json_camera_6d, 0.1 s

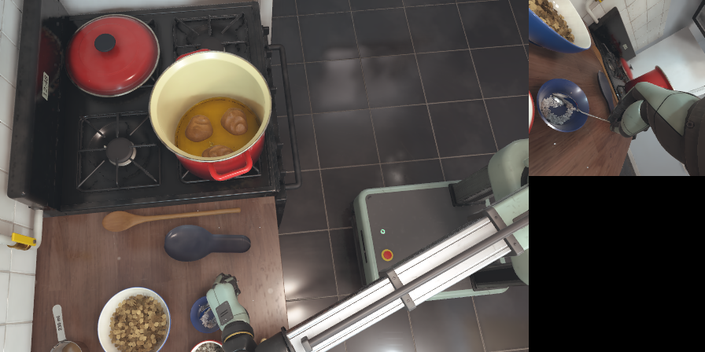R -77 260 966, 19 -17 97, -62 -78 -1, 0, tips 14 40 124, 25 50 125, 6 53 125, -11 43 56. Camera 1059, 1 -29 -96
{"arm": {"position": [-0.077, 0.260, 0.966], "rotation": [-0.762, 0.597, 0.252, -0.620, -0.784, -0.015], "gripper": 0.000, "thumb": [0.014, 0.040, 0.124], "index": [0.025, 0.050, 0.125], "middle": [0.006, 0.053, 0.125], "ring": [-0.011, 0.043, 0.056]}}

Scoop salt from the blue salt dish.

{"arm": {"position": [-0.078, 0.262, 0.966], "rotation": [-0.744, 0.624, 0.241, -0.629, -0.775, 0.063], "gripper": 0.000, "thumb": [0.018, 0.059, 0.117], "index": [0.021, 0.039, 0.120], "middle": [0.005, 0.044, 0.121], "ring": [-0.010, 0.042, 0.056]}}
